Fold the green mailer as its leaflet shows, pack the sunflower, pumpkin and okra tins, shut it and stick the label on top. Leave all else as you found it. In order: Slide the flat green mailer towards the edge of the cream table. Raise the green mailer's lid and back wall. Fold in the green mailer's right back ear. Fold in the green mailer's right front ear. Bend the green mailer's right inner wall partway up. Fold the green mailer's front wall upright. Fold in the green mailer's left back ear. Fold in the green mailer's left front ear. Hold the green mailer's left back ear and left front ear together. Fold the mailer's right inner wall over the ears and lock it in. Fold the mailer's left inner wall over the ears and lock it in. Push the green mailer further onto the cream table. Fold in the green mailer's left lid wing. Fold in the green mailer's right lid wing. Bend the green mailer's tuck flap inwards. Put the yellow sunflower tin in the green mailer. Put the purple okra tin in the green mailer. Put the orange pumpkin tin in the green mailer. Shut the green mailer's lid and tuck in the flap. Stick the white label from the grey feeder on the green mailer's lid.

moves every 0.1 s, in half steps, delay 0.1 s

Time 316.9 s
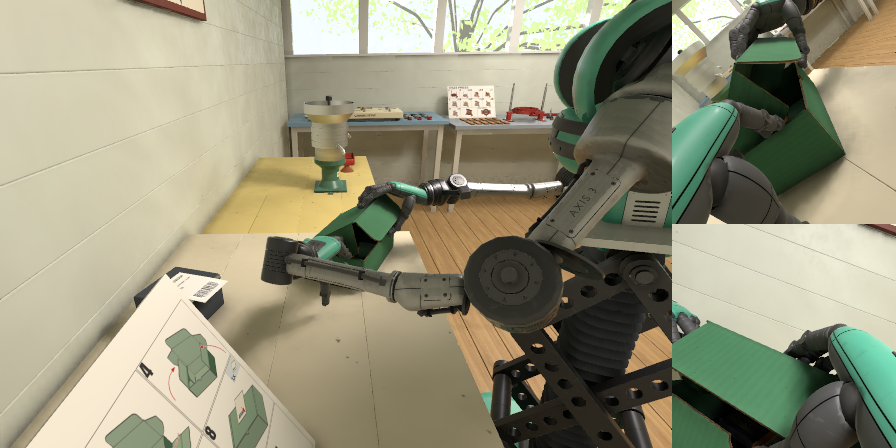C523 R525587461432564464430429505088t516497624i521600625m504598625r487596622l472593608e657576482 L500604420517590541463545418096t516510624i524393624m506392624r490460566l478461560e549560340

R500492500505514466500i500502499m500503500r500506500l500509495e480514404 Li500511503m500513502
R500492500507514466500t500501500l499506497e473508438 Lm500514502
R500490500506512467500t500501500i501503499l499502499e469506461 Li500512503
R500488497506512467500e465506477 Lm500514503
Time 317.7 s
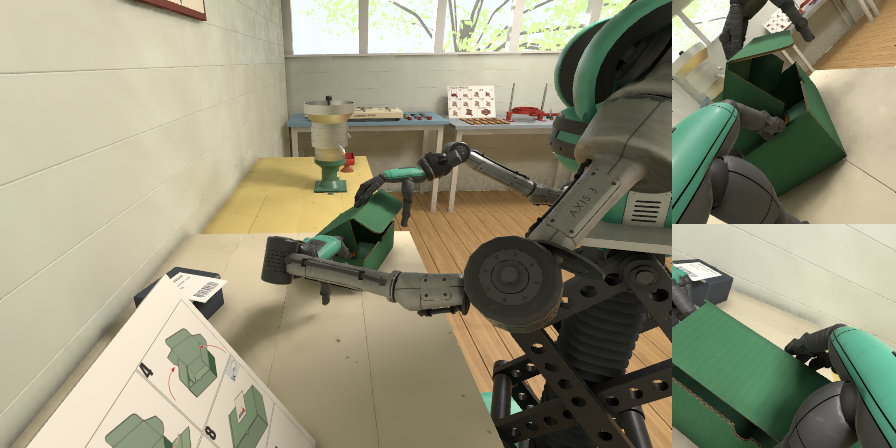C523 R527583459463590479408466517096t515488623i521607624m504607625r487607622l472605602e645580461 L500603420517589542463545419096t516510624i524395625m506394625r490460566l478461560e549560340

R489484495506510467500e427496529 Li500508502m500515502
R487486493506512467500m499498500e423492531 Li500507502
R485486494505512466500e421484531 Lm500516502
R485486494505512466500e417478529 Li500507501
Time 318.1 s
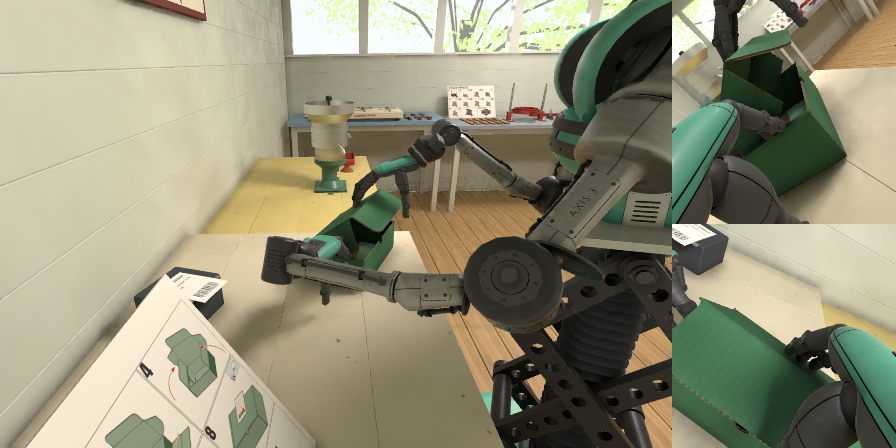C523 R526580458483597485404487525096t515488623i521606624m504607625r487607622l472605602e630579466 L500603420517589542463545419096t516510624i524395625m507394625r490460566l478461560e549560340

R485486494505512466500m500499501e418472527 Li500506501
R484488495505512466500e420468526 Li500506501m499517502
R481486496503512468500e422462523 Li500505501
R482488494503512468500e424458519 Li500505501
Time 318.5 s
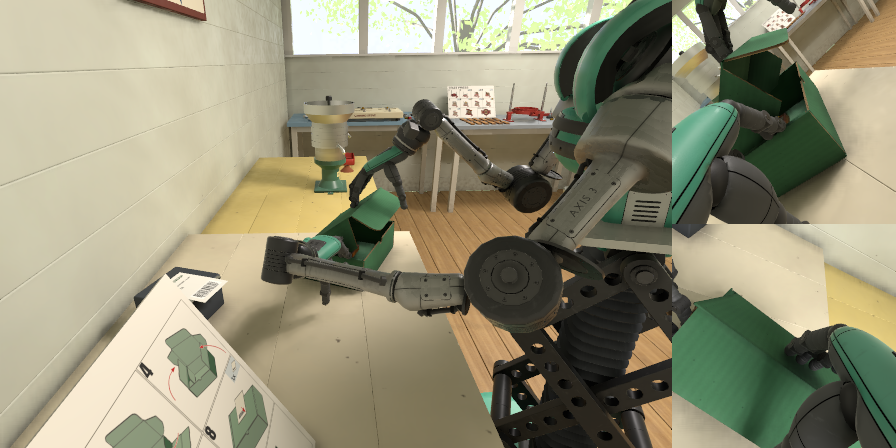C523 R524577457505599489406509533096t515488623i521606624m504606625r487607622l472605602e613574472 L500603420517589542463545419096t516510624i524395624m506395625r490460566l478461560e549560340

R478494499503508472500e437460519 Li500504501
R471506506500504480500e456468523 Lm500518502
R467516511497500488500e471474526 Li500503500m500518501
R468518514496500492500e479476529
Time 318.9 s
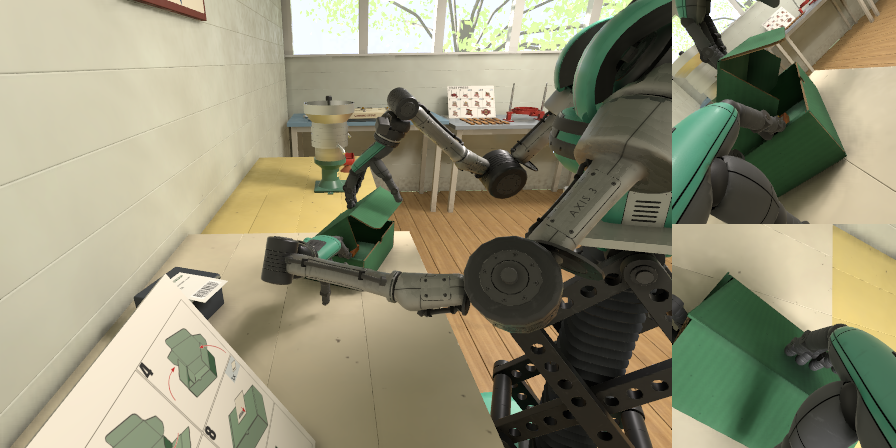C523 R521576457524597490412526540096t515488623i521606624m504606626r487607622l472605602e600566476 L500603420517589542463545419096t516510624i524395624m506394625r490460566l478461560e549560340

R475514511496500495500e484480523 Lm500519501
Li501502500
R494504501
hold
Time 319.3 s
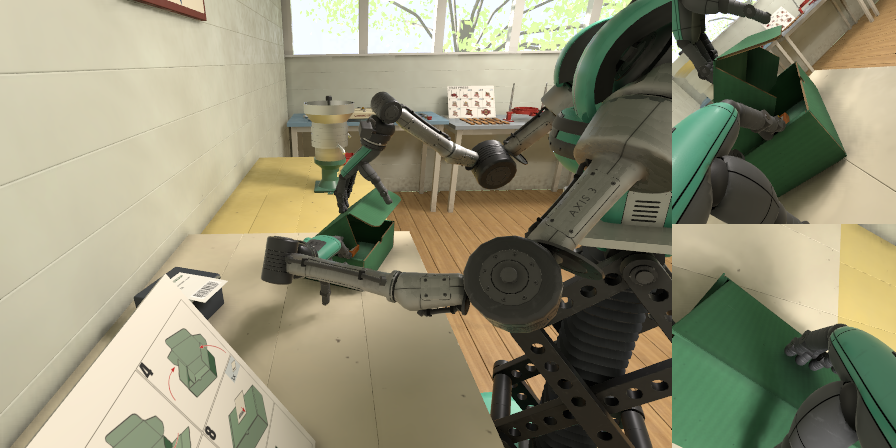C523 R516578459528595487413530539096t515488623i521606624m504606626r487607622l472605602e596562481 L500603420517589542463545419096t516510624i524395624m507395625r490460566l478461560e549560340

Rm500500499 Li500502500m499519502
Li500501500m499520502
Rm500501499 Li500501500
R497502498m500501500
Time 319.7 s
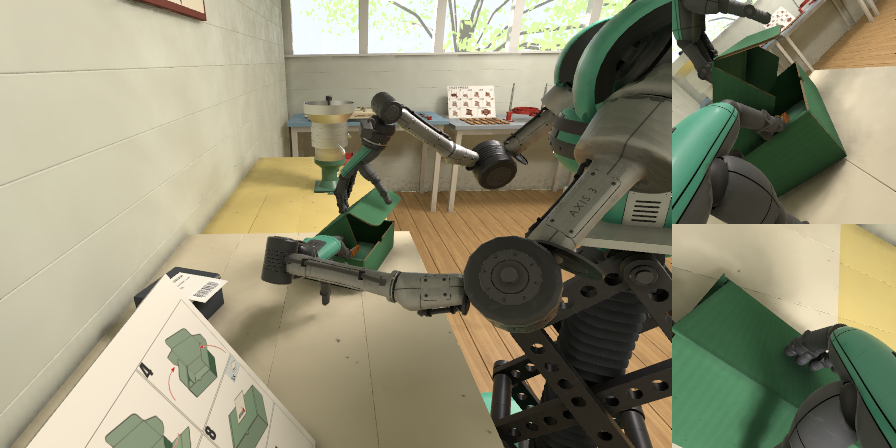C523 R516578459527595487413530539096t515488623i521606624m504606625r487607622l472605602e597562481 L500603420517589542463545419096t516510624i524394624m506395625r490460566l478461560e549560340

L501526496489500502500i501501499
Li501500499m500521502
hold
Rm501499501
Lm500522502
Li500500499
Li500499499
hold
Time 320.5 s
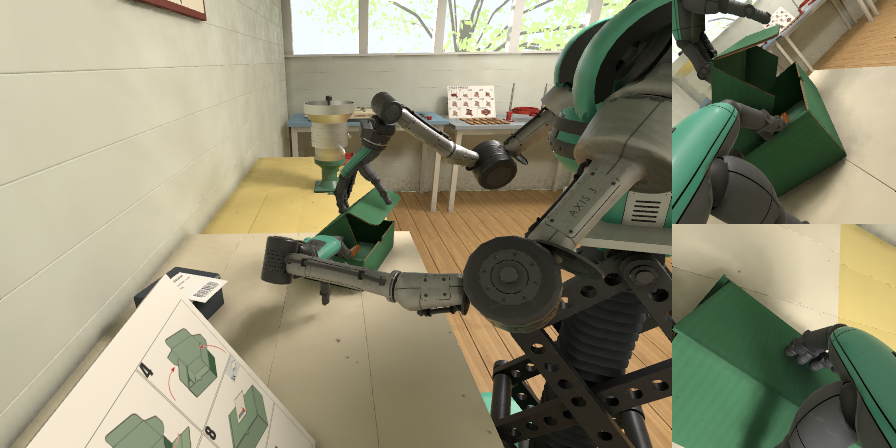C523 R516578459527595488413530539096t515488623i521606624m504607625r487607622l472605602e597562481 L500603420517589542463545419096t516510624i524394624m506395625r490460566l478461560e549560340

Lm499523503
Li501499499
Li501499499
Li501498499
Lm500524502
Rm500498500
Li500498498
L502528494i500497498m499524501
Li500497498m499525501
hold
hold
Li501497498m500525501
Li501497498
Li501497498
Li501497498m500526501
hold
Rm501498501
hold
hold
Li500497498m500527501
Li500497498
Li500497498
Rm500498500
Li501497498
Li501497498
Li501497498
Rm500499501 Li500496498m499528501
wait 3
Lm500528500
Li501497498
Li501497498
Rm500498500 Li501497498
Lm500528501
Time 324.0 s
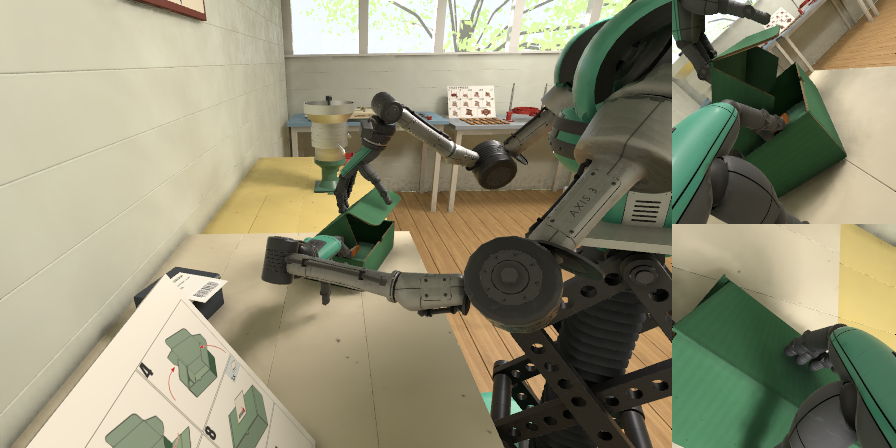C523 R516578459527595487413530539096t515488623i521606624m504606626r487607622l472605602e597562481 L500603420517589542463545419096t516510624i524393624m506396625r490460566l478461560e549560340

R497506500502500501500 Li500497498
R493518503506500512500m500499500e516506522 Li500497498
R489526502509500521500e525506538 Li500497498
R486530505509500521500e523502539 Li500497498
R483528507507500515500e514494535
